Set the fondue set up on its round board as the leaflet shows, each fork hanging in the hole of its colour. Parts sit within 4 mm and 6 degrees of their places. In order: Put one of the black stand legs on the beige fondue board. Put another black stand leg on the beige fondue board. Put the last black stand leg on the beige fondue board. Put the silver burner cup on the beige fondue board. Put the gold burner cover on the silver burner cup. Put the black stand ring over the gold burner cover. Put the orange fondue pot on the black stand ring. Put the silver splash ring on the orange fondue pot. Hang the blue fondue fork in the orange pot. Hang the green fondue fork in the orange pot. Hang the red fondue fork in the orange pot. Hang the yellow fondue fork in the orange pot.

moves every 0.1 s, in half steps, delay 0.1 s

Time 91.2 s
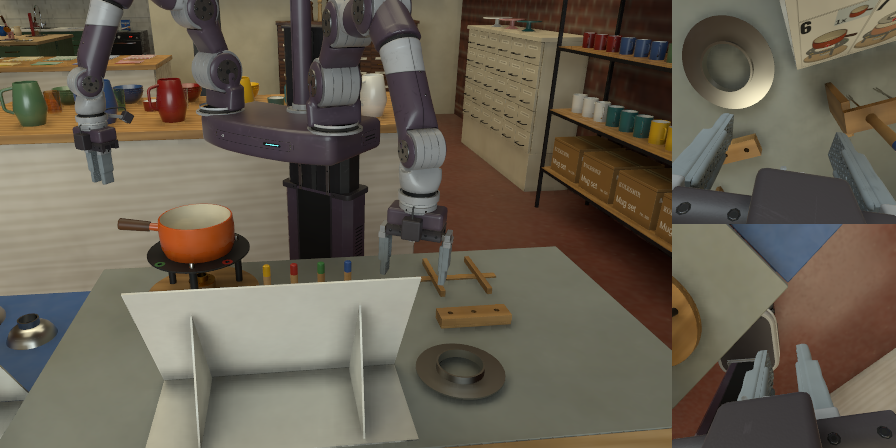C522 R358604568500600501413500550025e387488591 L536619467499600501407498536094e521508508

L569576457496506498500
L568576459496506498500
L564576461
L544568473498502496500
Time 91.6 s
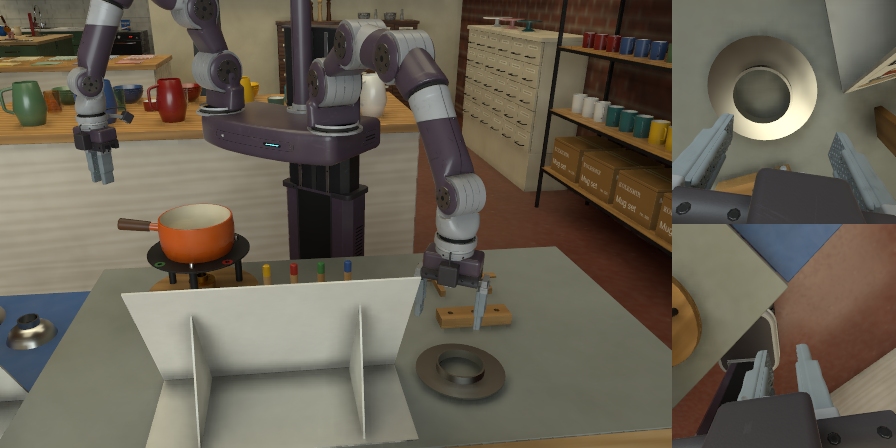C522 R358604568500600501413500550025e387488591 L551635458499600501408498539094e531528501

L522556488
L508532496
hold
L500498502498500500500
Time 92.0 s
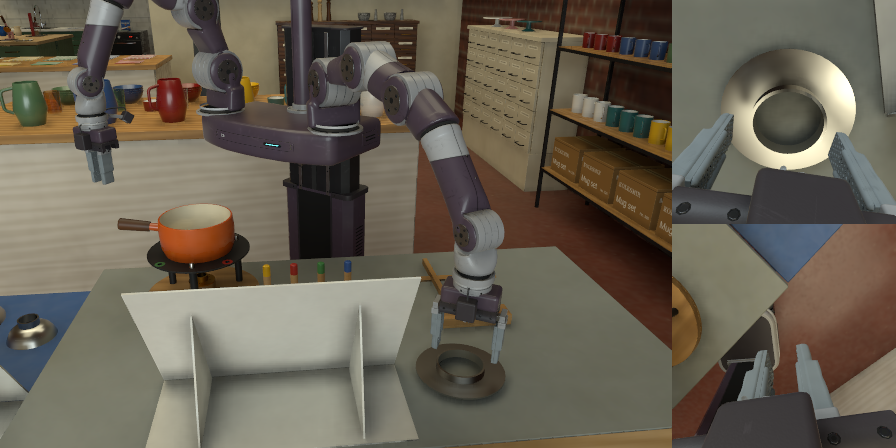C522 R358604568500600501413500550025e387488592 L557648454500600501408499540094e534543499

hold
hold
L496516508
L492534514
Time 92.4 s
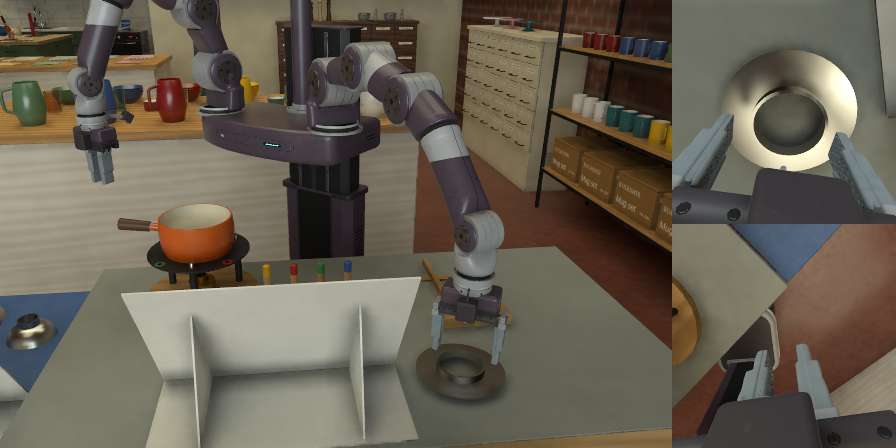C522 R358604568500600501413500550025e387488591 L557648454500600500408500540094e534543499

L492544512
L496540506
L500524504
L500506502
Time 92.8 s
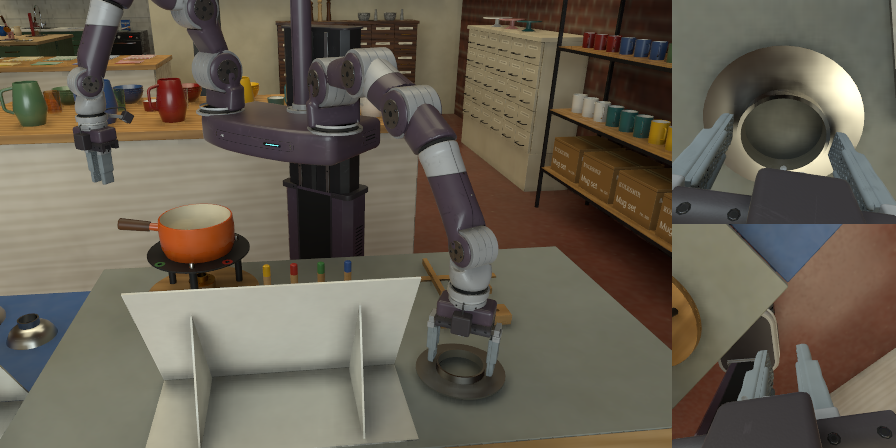C522 R358604568500600501413500550025e387488591 L556656455500600501408499540094e534550499

hold
L498498502498500500460
L500498502498500500460
L500498502500500500460
